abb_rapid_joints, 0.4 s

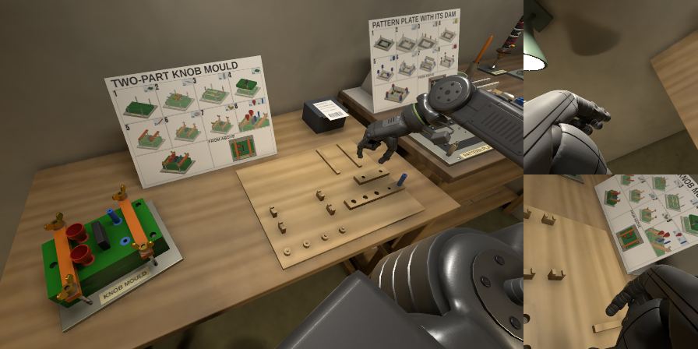R joints 105 118 -101 100 112 -69 -51, 306 -550 128, 0 1 -100, 87 49 1, 23, tips 13 15 104, 13 63 105, 5 37 62, -8 34 56, -18 33 50. L joints -7 119 25 109 104 -63 33, 476 342 345, 0 0 -100, -100 0 0, 81, tips 13 10 103, 18 -89 104, 3 -90 105, -11 -90 102, -24 -88 86. Torso joints 665. Base. Head -38 46. Camera 115 -51 537, 55 -43 -72, -62 -78 0
T_ROB_R: MoveAbsJ [104.9,117.9,-100.8,99.9,112.4,-68.7,-51.3], vmax, fine, tool0;
T_ROB_R: g_MoveTo 22.9;
T_ROB_R: Set_thumb [13.0,14.6,104.3];
T_ROB_R: Set_index [12.8,63.5,105.4];
T_ROB_R: Set_middle [5.5,36.6,62.0];
T_ROB_R: Set_ring [-8.4,33.7,55.5];
T_ROB_R: Set_little [-18.2,32.8,49.7];
T_ROB_L: MoveAbsJ [-6.6,118.7,25.1,109.3,103.8,-63.4,32.7], vmax, fine, tool0;
T_ROB_L: g_MoveTo 80.6;
T_ROB_L: Set_thumb [12.6,10.3,103.3];
T_ROB_L: Set_index [17.7,-89.0,104.3];
T_ROB_L: Set_middle [3.4,-89.5,105.2];
T_ROB_L: Set_ring [-10.6,-90.1,102.1];
T_ROB_L: Set_little [-23.7,-87.9,85.7];
Set_torso [665.0];
Set_base [0.0,0.0,0.0];
Set_head [-38.3,45.7];

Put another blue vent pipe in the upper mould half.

T_ROB_R: MoveAbsJ [92.4,118.2,-98.3,80.2,126.0,-71.2,-75.2], vmax, fine, tool0;
T_ROB_R: g_MoveTo 23.0;
T_ROB_R: Set_thumb [12.9,14.8,104.3];
T_ROB_R: Set_index [12.1,63.5,105.0];
T_ROB_R: Set_middle [5.5,36.7,62.1];
T_ROB_R: Set_ring [-8.4,33.7,55.6];
T_ROB_R: Set_little [-18.0,32.9,49.7];
T_ROB_L: MoveAbsJ [-6.5,119.1,25.5,108.7,104.4,-63.7,32.3], vmax, fine, tool0;
Set_torso [660.6];
Set_base [0.1,0.0,0.0];
